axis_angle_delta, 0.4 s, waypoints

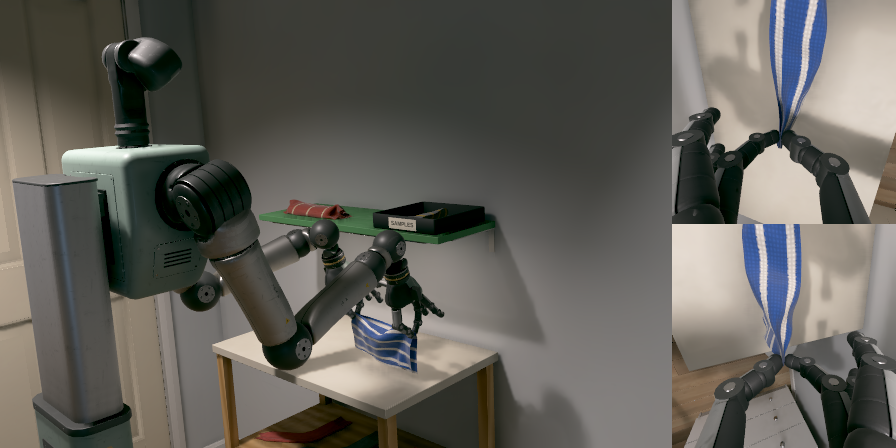R 629 -189 137, 32 3 -95, 95 -2 32, 0, tips 0 -10 146, 23 77 145, 0 8 147, -23 84 143. L 641 28 137, 30 -7 -95, -95 5 -30, 0, tips 0 6 145, 23 -78 145, 0 -11 147, -23 -78 145. Base. Camera -576 -1282 701, 66 73 -18, 74 -67 -6

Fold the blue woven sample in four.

right position: 1.2 0.2 0.2; rotation: 0.02 -0.40 0.92 3.2; thumb: 0.0 2.4 -1.3; index: 0.0 0.0 0.0; middle: 0.0 -3.2 -2.0; ring: 0.0 0.5 -0.4
left position: 0.0 0.2 0.1; rotation: -0.08 -0.25 0.96 3.4; gripper: 0.0; thumb: 0.0 -2.2 -1.3; index: 0.0 0.0 0.0; middle: 0.0 3.2 -1.9; ring: 0.0 0.0 0.0
base: 0.0 0.0 0.0
